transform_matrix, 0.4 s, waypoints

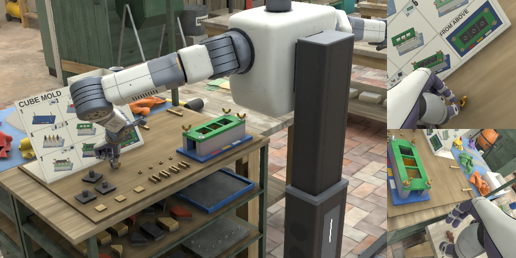R 398 -376 203, 0 0 -100, 74 67 0, 35, tips 15 22 125, 24 71 125, 6 72 125, -10 40 66, -22 39 60. L 537 296 33, 0 0 -100, -100 3 0, 0, tips 15 -39 124, 16 -54 126, 6 -44 73, -10 -40 65, -21 -39 59. Base. Camera -837 1092 861, 69 -59 -41, -67 -75 -4
right matrix: -0.675 0.738 0.000 0.398 0.738 0.675 0.000 -0.376 0.000 0.000 -1.000 0.203; gripper: 0.035; thumb: 0.015 0.022 0.125; index: 0.024 0.071 0.125; middle: 0.006 0.072 0.125; ring: -0.010 0.040 0.066; little: -0.022 0.039 0.060
left matrix: -0.027 -1.000 -0.001 0.537 -1.000 0.027 -0.002 0.296 0.002 0.001 -1.000 0.033; gripper: 0.000; thumb: 0.015 -0.039 0.124; index: 0.016 -0.054 0.126; middle: 0.006 -0.044 0.073; ring: -0.010 -0.040 0.065; little: -0.021 -0.039 0.059
base: 0.000 0.000 0.000

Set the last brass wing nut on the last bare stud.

right ring: -0.010 0.040 0.065; little: -0.021 0.039 0.060
left matrix: -0.027 -1.000 -0.001 0.535 -1.000 0.027 -0.002 0.290 0.002 0.001 -1.000 0.046; gripper: 0.001; thumb: 0.016 -0.047 0.122; index: 0.017 -0.046 0.124; middle: 0.006 -0.044 0.069; ring: -0.010 -0.040 0.061; little: -0.020 -0.039 0.056
base: 0.000 0.001 0.000
